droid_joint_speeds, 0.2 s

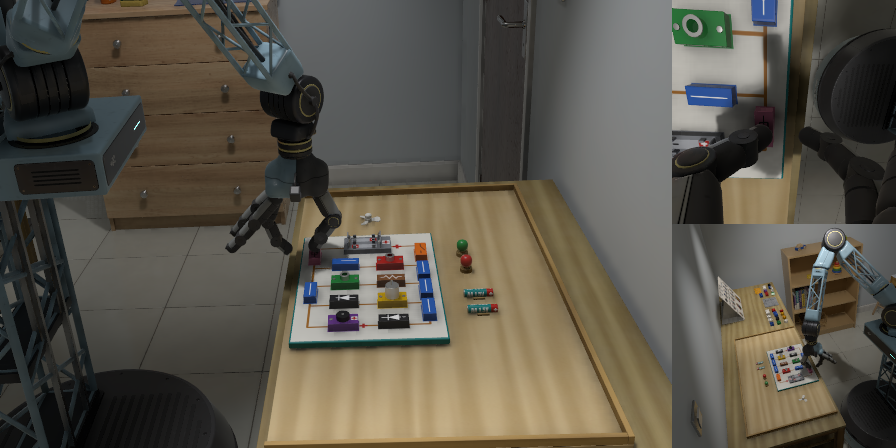R joints 57 46 52 133 -69 38 -127, 504 -101 59, -2 0 -100, -100 5 2, 28, tips 0 -25 173, 30 123 159, 0 27 178, -30 124 157. Torso joints 488. Base. Camera 578 -1378 708, -1 90 -43, 100 -2 -6

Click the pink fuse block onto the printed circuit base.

[0.10, -0.11, 0.13, 0.03, 0.16, 0.05, -0.12, 0.81, 0.000, 0.025, -0.009, 0.000, 0.000, 0.000, 0.000, -0.018, 0.000, 0.000, 0.000, 0.000, 0.000, 0.000, 0.000, 0.00]
